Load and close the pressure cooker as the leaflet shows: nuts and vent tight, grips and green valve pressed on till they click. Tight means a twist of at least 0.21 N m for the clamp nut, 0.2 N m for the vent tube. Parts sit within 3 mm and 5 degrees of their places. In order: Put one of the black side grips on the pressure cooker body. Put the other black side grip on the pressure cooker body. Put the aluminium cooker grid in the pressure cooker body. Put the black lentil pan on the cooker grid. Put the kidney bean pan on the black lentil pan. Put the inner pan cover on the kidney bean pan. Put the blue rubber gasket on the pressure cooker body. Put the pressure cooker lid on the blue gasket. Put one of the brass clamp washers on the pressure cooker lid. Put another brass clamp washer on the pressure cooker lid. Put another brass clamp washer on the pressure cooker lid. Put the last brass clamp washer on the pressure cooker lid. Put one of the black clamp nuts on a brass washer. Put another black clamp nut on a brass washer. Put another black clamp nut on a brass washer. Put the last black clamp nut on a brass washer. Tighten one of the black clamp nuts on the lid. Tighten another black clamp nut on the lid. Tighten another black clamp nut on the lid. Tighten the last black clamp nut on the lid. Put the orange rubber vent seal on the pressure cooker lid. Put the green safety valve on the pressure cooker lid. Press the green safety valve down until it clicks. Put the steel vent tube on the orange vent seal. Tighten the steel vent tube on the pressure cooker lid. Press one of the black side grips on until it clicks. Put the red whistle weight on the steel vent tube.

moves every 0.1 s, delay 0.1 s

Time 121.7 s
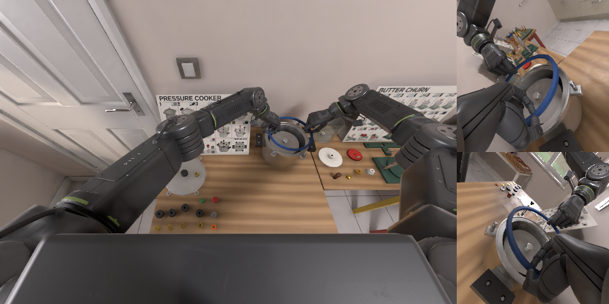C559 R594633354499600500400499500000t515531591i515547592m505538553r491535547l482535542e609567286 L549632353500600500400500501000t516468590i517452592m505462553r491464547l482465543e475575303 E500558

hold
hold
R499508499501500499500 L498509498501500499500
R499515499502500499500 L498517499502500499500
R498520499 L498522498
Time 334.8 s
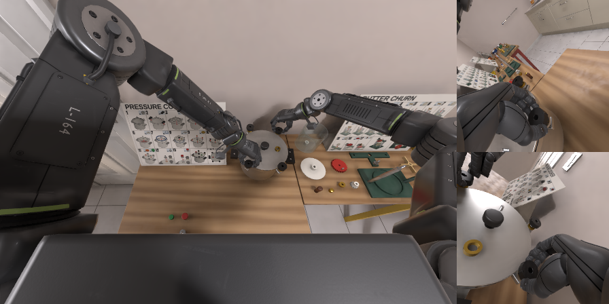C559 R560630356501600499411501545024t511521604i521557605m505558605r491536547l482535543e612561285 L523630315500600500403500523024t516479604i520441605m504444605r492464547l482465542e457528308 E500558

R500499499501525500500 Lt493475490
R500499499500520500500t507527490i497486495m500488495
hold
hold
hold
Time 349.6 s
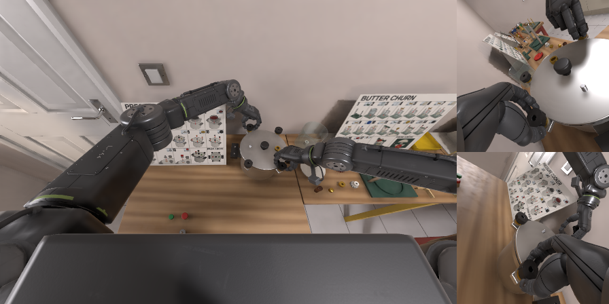C559 R554629312500600500425500567027t512520604i520559606m505559605r492535548l482535544e629557257 L528629360499600500400499499026t513479604i520441605m505441605r491464547l482465543e455572309 E500558

R499499499500489500500t500499500i500501500m500501500 L499498500500489499500t500501500i500499500m500499500
R499500499500472499500t500499500i500502500m500502500 L499498501500472500500t500501500i500498500m500498500
R499500499500456499500t500498500i500502500m500503500 L498499500500456500500t500502500i500497500m500497500
R499499500500446499500t500497500i500502500m500503500 L499499498500446500500t500502500i500497500m500497500e476484503
R498498500500441501500t500496500i500503500m500504500 L499499495500442498500t500503500i500497500m500497500e484495501
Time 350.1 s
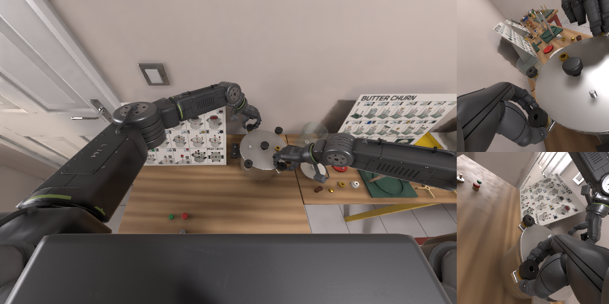C559 R555629311501600500412501548031t512518605i520562606m505561605r492535548l482535544e628556258 L528629360498600500403498476031t513482605i520438605m505438605r492465547l482465543e450570309 E500558

R497497500500436501500 L500499495500437498500t500503500i500498500r500500501l500500501e497505499
R497497499500431502500m500501500r500500501l500500501 L500498498501432498500r500501505l500501503
R497497499500428501500t501500500i500499500m500498500r500499504l500500502 L501497500502427499500t499500500i500501500m500501500l501502504
R497498499499426501500m500498500r500499503l500499503e465503552 L501497501502425499500l500501504e543508497
R498498499499438500500t501504500i500495499m500496500r500499506l501498506e467497546 L500497499502437500500t500499500i500502500m500502500r500500505l500501505e544502497
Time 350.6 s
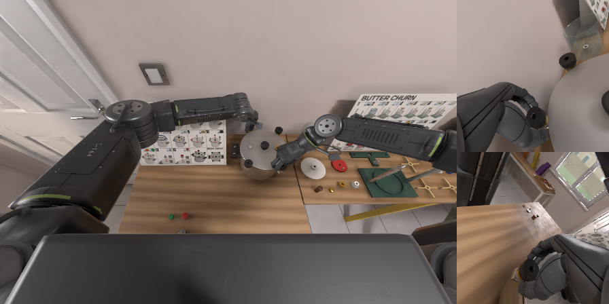C559 R555629311501600501407501463037t512515605i520565606m505564605r492535549l482535544e622557272 L528629359499600498455498411037t513485605i520436605m505436605r492466551l482466545e449570309 E500558

Rt500506499m500498499l501498504 Lt500494499i499503499m500503499r500500503l500500503
R499499499500495499500t500502500m500498500l500499503e494493508 L498498498501494501500t500498500i500502500m500502500r500500503e506493501
R499499498500529499500t500501500 L499499498501529501500t500499500i500501500m500501500r500500501
R500499499500554499500t500506499i499496500m500497500r500500499l500500499 L498499499500554500500t501493499i500503500m500503499r500500499e466488505
R500499499500568500500t501513497i499493499m500494498r500500497l501500498 L498500499500568500500t501486497i499507499m500507498r500500497l501500498
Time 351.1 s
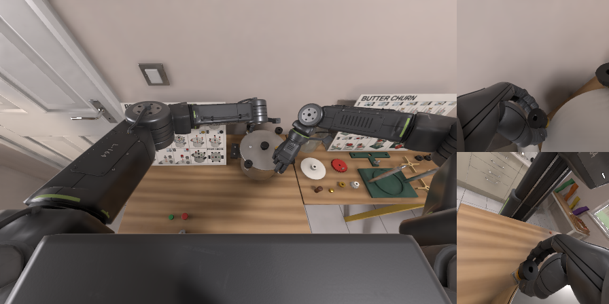C559 R554629311500600501431500428030t513518604i520561605m505561605r492534555l482532550e616556281 L528629359500600500497500400031t513482604i520439605m505439605r492466555l482467550e457570309 E500558

R500499499500572501500t502515496i499493498m500493497e528494454 L498499499500571500500t501484496i499508499m500507498
R500499499501570501500t503516496i499491498m500492498r500500498l501500498 L498498500500569499500i499508498m500508498r500500498l501500498
R500499499501566501500r500500498l500500498 L498498501500566498500r500500498l500500498
R499499498501563501500r500500498l500500498e514503465 L499498502500563498500m500509498r500500498
R498499498501561502500t501513497 L499498502501561498500t500488497m500508498
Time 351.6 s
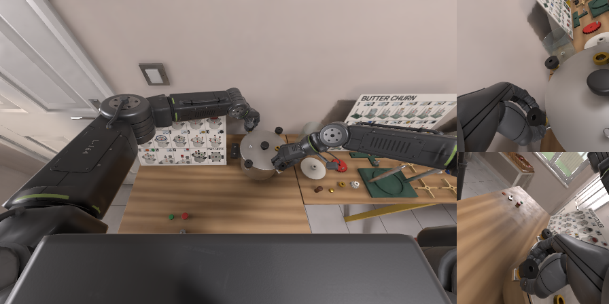C559 R555629312502600500401502512025t513522604i521560605m505559605r492534552l483533547e626554265 L528629359498600499418497442025t513478604i520440605m505440605r492466552l483467547e447567310 E500558

R498498499501548503500t500506499i499495499m500496499e506515478 L500498500501548497500t499494498i499504499m500504499
Rt501500500i500499500m500499500r500500501l500500501 Lt498499500i500501500m500499500r500500501l500500501
R499499499501501501500t501500500i500501500m500501500 L499498499500501498500t498500500i500499500m500498500
R499499499501474500500t501500500i500502500m500502500 L498498499500474499500t498500500i500498500m500497500
R499500500500455499500t501499500i500503500m500502500 L498499499500454500500t498500500i500497500m500497500
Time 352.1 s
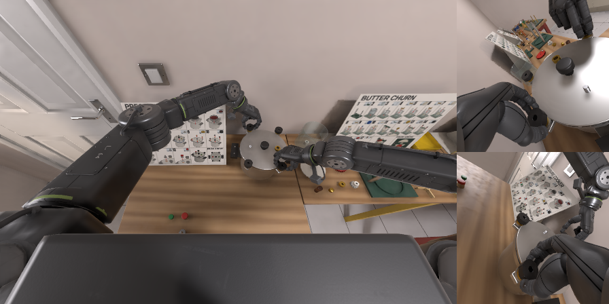C559 R555629311500600500423500563028t512520604i521560605m505560605r492534552l482533547e629557257 L528629360500600500400500495028t515481604i520440605m505440605r492466552l482467547e454572309 E500558

R498499500500444500500t501497500i500503500m500503500 L499500497500445499500t499502500i500497500m500497500e478486503
R498498500500439501500i500503500 L500499496500441498500e487497500
R497497500500435502500t500497500 L501499496500436498500t500503500r500500501e501507498
R497497500500431501500t500499500i499499500m500499500r500500502l500500501 L500498498501431498500t500501500i500501500m500501500r500500502l500500501
R497498499500427501500t500499500m500499500 L500497500502427499500t499501500
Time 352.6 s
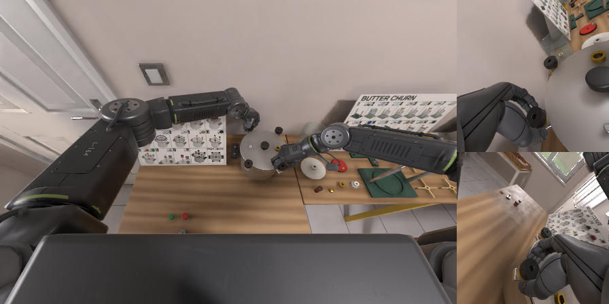C559 R555629311501600500400501497035t513517604i521565605m505564605r492534552l482533547e625557266 L528629359498600499427498432034t513483604i520436605m505436605r492466552l482467547e446569309 E500558

R497499499500426500500t500501500m500499500r499500503l500500503e464500554 L500498500502425499500t499499500m501500500r500500503l500500503e546503498
R498499499499442500500 L500497500502441499500r500500502e542495499
R499499499499466499500t500506499i500497499m500497499r500500501l500500501e479493528 L499498499502466500500t500494499i499502500m500502500r500500501l501500501
R500499499499503499500t500502500i500497500m500497500r500500501 L498498499501502501500t500498500i500503500e502489503
R499499498500535499500t500502500i500499500m500499500 L498499498500535501500t500501500i500504500m500504500e477490504
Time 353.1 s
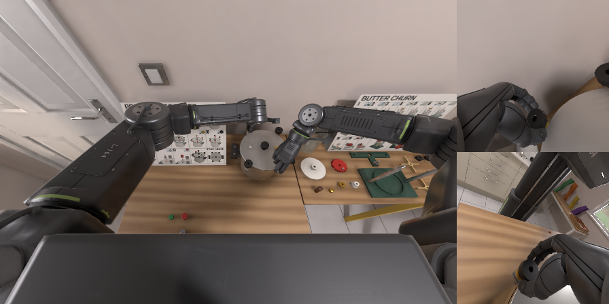C559 R554629311499600500437500423031t513518604i520562605m505562605r491534555l482532550e615557282 L528629359501600500504500400032t512482604i520438605m506437605r492467555l482467550e458570308 E500558

R500499498500559499500t500507499i500496500m500497499r500500499l500501499 L498499498500558501500t501497500i500501500m500501500
R500499498500570500500t501513497i499494499m500494498r500500497l501500498e530493455 L498499498499570500500t501490498i499502499m500502499r500499498l500500499
R500499499500571501500t502515496i499493498m500494498l501500498 L498499499500571500500t501484496i499505498m500505498r500500497l500500498
R500499498501569501500t503513497r500500497l501500498 L498498500500568499500i499507498m500506498
R500499498501565501500t503514496i499492498m500492498l501500498 L499497501501564498500i500509499m500508498r500500498l500500498
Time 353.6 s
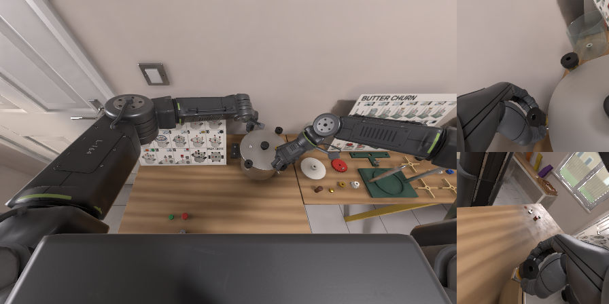C559 R555629311501600500402501479026t512521604i520560605m505560604r492534553l482533548e623555270 L528629359498600499441498419026t514478604i519439605m505439604r492466554l482467549e448566310 E500558

R499498498501563501500t502514497r500500498l500500498 L499497502500562498500t500488497r500500498l500500498
R498498498501560502500t502511498i499492499m500493499e510510471 L500497501500560497500t500490498i499507499m500507499
R498498498501544503500t500504499i500497499m500497499l500501500 L500498500500545497500t499495499i499503499m500502499r500500499l501500500
R498498499501524503500t500501500i500499500m500499500r500500501l500500501 L500498499500525497500t499498500i499500500m500500499r500500501l500500501
R498499499501495501500t501500500i500501500m500500499 L499498499500495498500t498499500i500499500m500499500
